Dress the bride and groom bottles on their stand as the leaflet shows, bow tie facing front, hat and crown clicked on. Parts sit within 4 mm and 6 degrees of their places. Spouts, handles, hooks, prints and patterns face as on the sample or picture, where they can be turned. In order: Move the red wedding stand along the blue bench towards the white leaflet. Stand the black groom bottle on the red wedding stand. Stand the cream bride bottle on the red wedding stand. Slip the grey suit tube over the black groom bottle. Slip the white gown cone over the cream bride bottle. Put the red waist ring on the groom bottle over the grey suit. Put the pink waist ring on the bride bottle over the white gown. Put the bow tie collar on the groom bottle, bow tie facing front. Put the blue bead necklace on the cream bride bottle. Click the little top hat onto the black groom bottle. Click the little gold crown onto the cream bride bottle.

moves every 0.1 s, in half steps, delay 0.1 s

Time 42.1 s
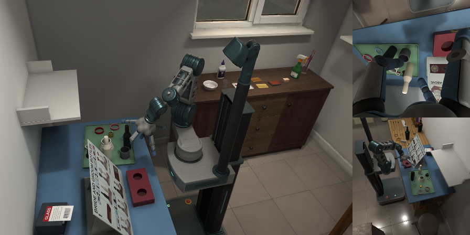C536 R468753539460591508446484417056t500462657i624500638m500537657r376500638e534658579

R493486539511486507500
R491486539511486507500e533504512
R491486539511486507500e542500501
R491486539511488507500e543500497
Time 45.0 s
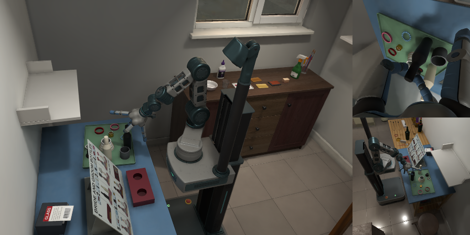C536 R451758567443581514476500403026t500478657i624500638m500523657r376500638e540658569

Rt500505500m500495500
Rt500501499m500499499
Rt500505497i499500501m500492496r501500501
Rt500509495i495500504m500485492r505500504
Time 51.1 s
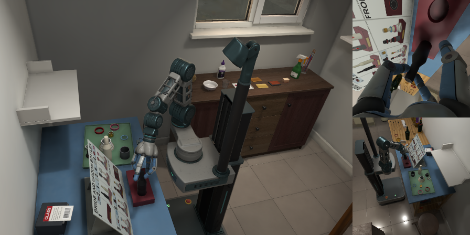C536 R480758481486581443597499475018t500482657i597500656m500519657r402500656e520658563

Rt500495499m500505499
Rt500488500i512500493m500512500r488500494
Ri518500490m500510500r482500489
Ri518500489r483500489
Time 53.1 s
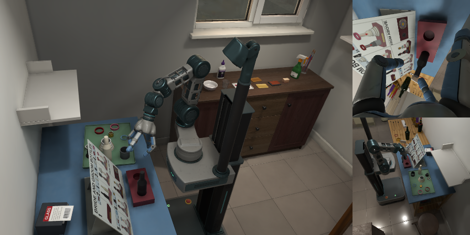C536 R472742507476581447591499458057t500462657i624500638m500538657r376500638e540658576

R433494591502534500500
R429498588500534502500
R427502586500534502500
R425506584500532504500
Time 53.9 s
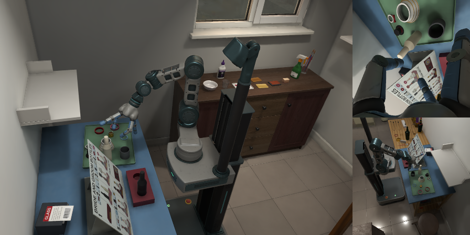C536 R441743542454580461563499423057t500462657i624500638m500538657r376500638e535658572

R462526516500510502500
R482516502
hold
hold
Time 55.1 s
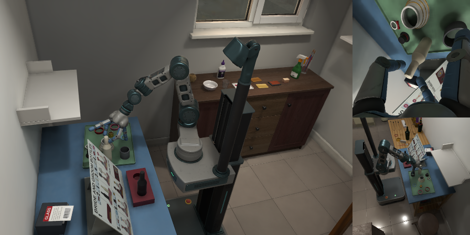C536 R428756542451579464559500419043t500469657i624500638m500531657r376500638e516660572

R493510495t500504500m500496500
Rt500504500m500496500
Rt500504500m500496500
Rt500504500m500496500
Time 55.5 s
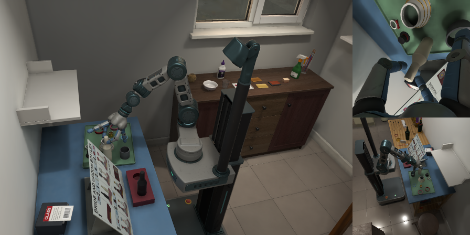C536 R427758541450579464559500419034t500474657i624500638m500527657r376500638e513661572

Rt500504500m500496500
Rt500504500m500496500
Rt500504500m500496500
Rt500504500m500496500
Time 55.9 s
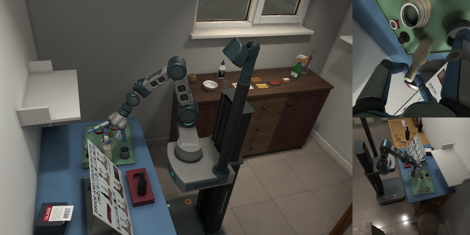C536 R427758541450579464559500419024t500479657i624500638m500522657r376500638e514661572

Rt500504500m500496500
R500498500t500500499m500499500
R500484500t500504498i499500501m500493497r501500501
R502464498t500508496i496500504m500486493r505500504
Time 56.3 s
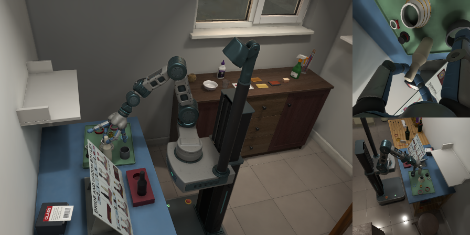C536 R427758541451579464559500419021t500481657i624500638m500520658r376500638e514661572

R513440490500492500500t500511494i493500506m500482490r507500506
R529426479500484498500t500510495i493500506r507500506
R546430465502478498500t500510495i493500505m500483491r507500505
R564444453502474498500i493500505r507500505
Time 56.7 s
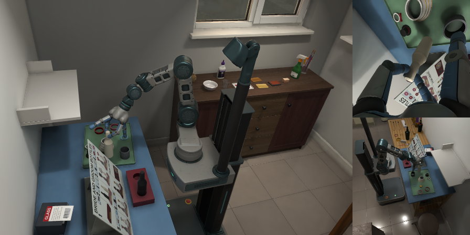C536 R431745538453579461564500423017t500482656i617500644m500519657r383500644e521659572

R575462443500472498500i493500505r507500505
R580474439500470498500i493500505r507500505
R582488437500468498500i493500505r507500505
R582496437500466500500i494500504r507500504
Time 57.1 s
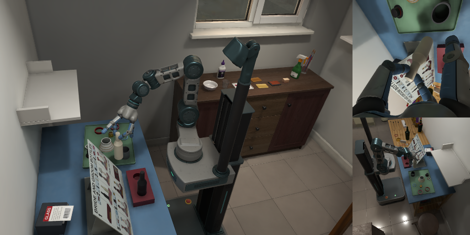C536 R447738526463580453579500438017t500482656i609500650m500519657r391500650e533658572

R582508439498468500500i497500501r504500502
R580516441496470500500i500500499
R573530444498474500500i499500500r503500501
R562538453498478500500i495500503r504500502e500500496
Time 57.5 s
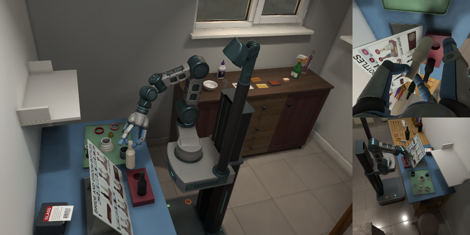C536 R465740513474580445590500457017t500482656i605500652m500519657r397500653e539658573

R542540471498486500500t500510496i493500504r504500502e492498487
R522534487498492500500r504500502e488500484
R507520495i498500501m500483491
hold
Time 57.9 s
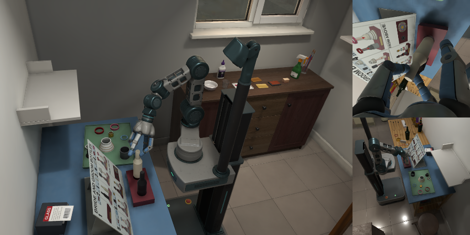C536 R473748507479579443594500466017t500482657i599500656m500519657r401500655e538658572

hold
hold
hold
R498504500
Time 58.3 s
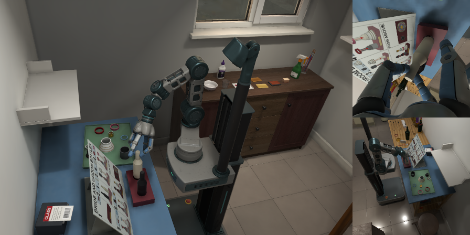C536 R473748507479579442594500466017t500482657i599500656m500519657r402500656e538658571

R498508498
R498512498502500500500
R500512500
R500510500
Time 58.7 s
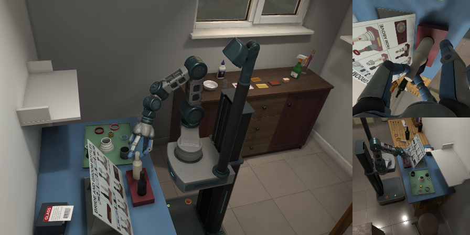C536 R472750507479579443594500466017t500482657i599500656m500519657r402500656e537658571

R500510500
R500510500
R500510500
R500510502
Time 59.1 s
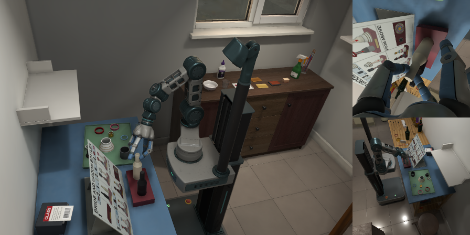C536 R472753507479580443594500466017t500482657i599500656m500519657r402500656e535658571

R500512502
R502512500
R500512500
R500510500
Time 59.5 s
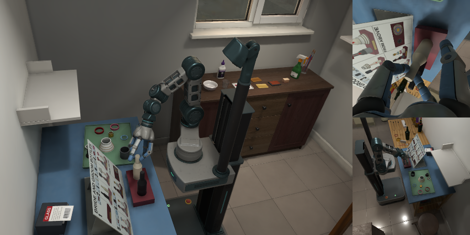C536 R472755507479580443594500466017t500482657i599500656m500519657r402500656e533658570

R500510500e495504489
R500510500
R502510500
R498498500
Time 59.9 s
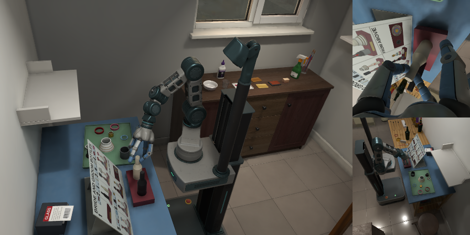C536 R472757507479579443594500466017t500483657i599500656m500519657r402500656e532659569

hold
R500500498
hold
hold
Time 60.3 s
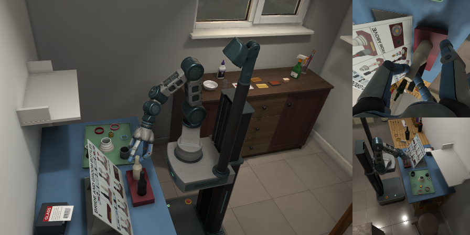C536 R472757507479580443594500466017t500482657i599500656m500519657r402500656e532659569

hold
Rt500508496m500487493
Rt500503499m500495498
Rt500499500m500501500
Rt500497500m500503500
Rt500495500m500504500
Rt500487500i512500493m500512500r487500493
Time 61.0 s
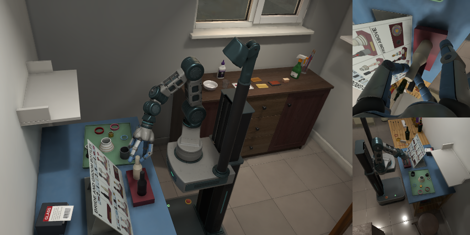C536 R472757507479580443594500466022t500480657i599500656m500521657r402500656e532658569

Rt500489500i515500491m500510500r485500491
Ri515500491m500507500r482500488
Ri513500490m500502500r486500490
Rt500500501i510500492r489500492
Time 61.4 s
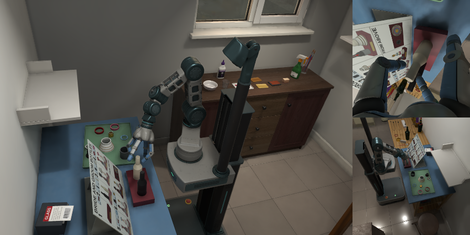C536 R472757507479580443594500466044t500469657i614500647m500531657r386500646e532658569

Ri507500494r493500494
Ri505500495
Ri503500497r498500498
hold
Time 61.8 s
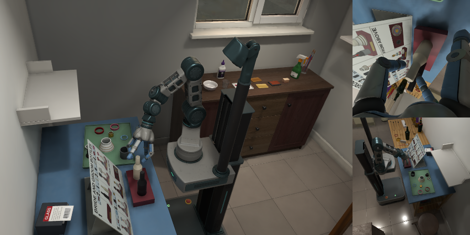C536 R472757507479580443594500466044t500469658i623500639m500531657r377500639e532658569

Rr499500499
R500498500
R503490506
R506480515
R509466525
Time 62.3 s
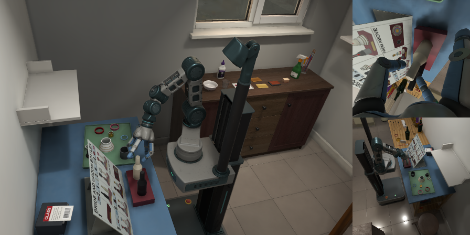C536 R473756508479580443594500466043t500469658i624500638m500531657r376500638e533658569

R511458529
R509464525
R506476519
R503488508
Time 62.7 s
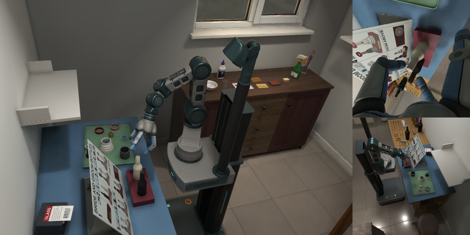C536 R475748513479579443594500466043t500469658i624500638m500531657r376500638e542658571

hold
R500500500
hold
Rt500499500
Rt500491502i496500503m500509503r504500503
Rt500471505i487500510m500529506r513500510
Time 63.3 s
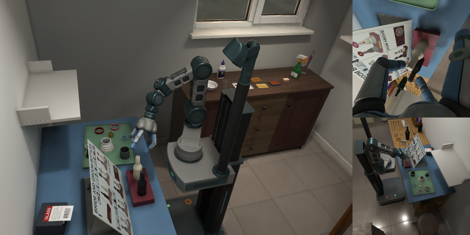C536 R475747514479580443594500466044t500469658i624500638m500531657r376500638e543658571

Rt500453503i477500516m500546504r523500516
Rt500452497i475500515m500550497r525500515
Rt500467494i481500510m500537494r519500510
Rt500484496
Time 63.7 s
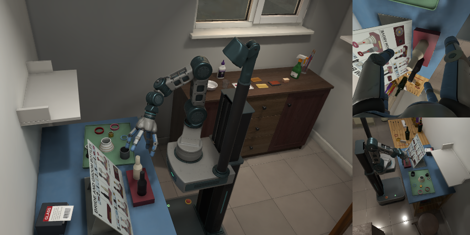C536 R475747514479580443594500466131t500423662i604500653m500573663r396500653e543658571

hold
hold
R495500509501504494500t500506500i493500501m500495500r507500501
R490502517501510490500t500512500i487500501m500488500r513500501
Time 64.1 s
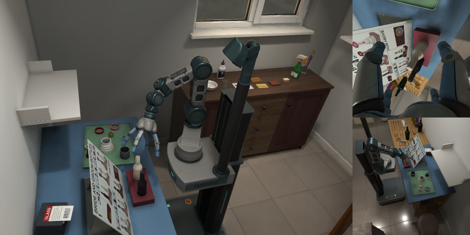C536 R475747514479580443594500466160t500406658i594500657m500593658r406500657e543658571

R485506524504518486500t500511500i488500500m500488500r512500500
R481510528504524482500t500510499i489500499m500489499r510500499
R480512530505526478500t500511499i490500499m500489499r510500499
R478516530505528478500t500511500i489500500m500489500r511500500
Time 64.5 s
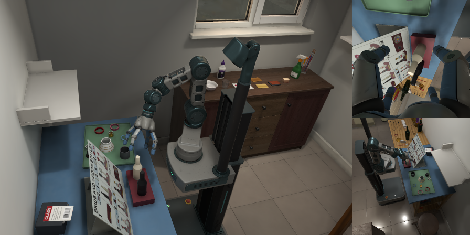C536 R472748519481583447589492455141t500420658i580500658m500580658r420500658e541658571

R479516528507530479500t500512500i488500500m500488500r512500500
R481514526507530479500t500512500i487500500m500488500r512500500
R481514524507532479500t500512500i488500500m500488500r511500500
R481516522508532481500t500512500i488500500m500488500r512500500
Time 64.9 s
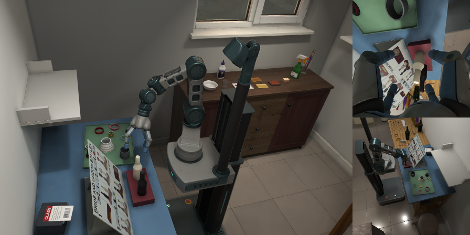C536 R468752525484587454575480437112t500435657i566500657m500566657r433500658e536658571

R481516522508532481500t500505500i489500500m500489500r512500500
R483514522508532483500t500505500i495500500m500495500r505500500
R483514522508532483500t500503500i496500500m500496500r505500500
R483514520508534483500t500505499i495500499m500495499r505500499
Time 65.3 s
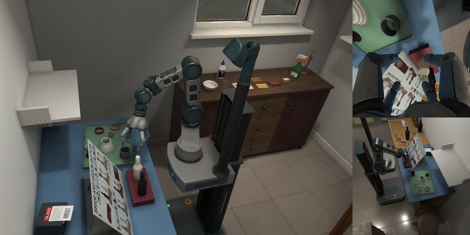C536 R464755530487592462554475420089t500445657i554500657m500554658r446500658e531658571

R484516518508534483500t500501500i499500500m500499500r501500500
R483514520510534485500i499500500m500499500r501500500
R483516520510534485500
R481516520510534487500
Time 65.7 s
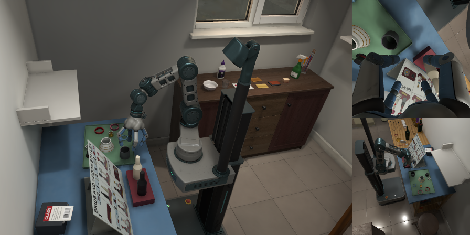C536 R461758535490595471529475408084t500448657i552500657m500552657r448500657e526659570

R483516520510534487500
R483518520509534489500
R483518520511534489500e477510491
R483518520511534489500
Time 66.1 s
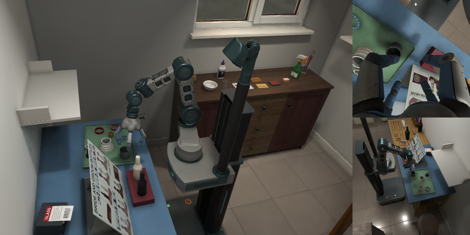C536 R457762539493598480502480402084t500448657i551500657m500551657r449500658e520660569

R483520520511536491500
R481522520511536491500
R481524522511534491500
R481526522511534493500
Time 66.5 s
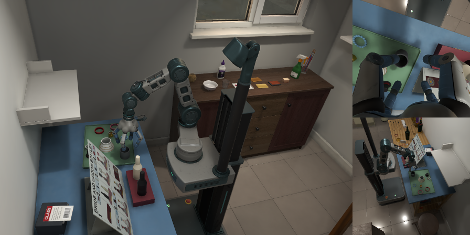C536 R454766544497599489475488404084t500448657i551500657m500551657r449500658e514662567

R483528520511534495500
R484528518511530495500
R488526513508522497500
R493522507506516499500
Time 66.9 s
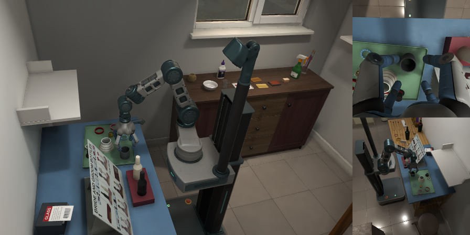C536 R450772549500600497452497412084t500448657i551500657m500551657r449500658e506664565

hold
hold
hold
R500518500t500505500i495500500m500495500r505500500
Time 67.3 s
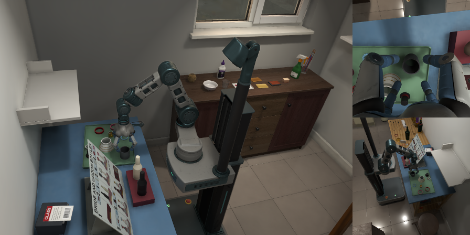C536 R449775550500600500446500416084t500448657i551500657m500551657r449500658e504665564

R500534500
R500538500t500505500i495500500m500495500r505500500
R502534500t500505500i495500500m500495500r505500500
R502524500t500505500i495500500m500495500r505500500e492512497
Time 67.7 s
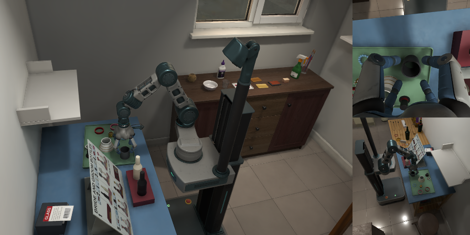C536 R449780550500600500446500416075t500453658i547500657m500547657r453500658e501667563

R500514500t500505500i495500500m500495500r505500500
Rt500505500i495500500m500495500r505500500
Rt500505500i495500500m500495500r505500500
Rt500505500i495500500m500495500r505500500
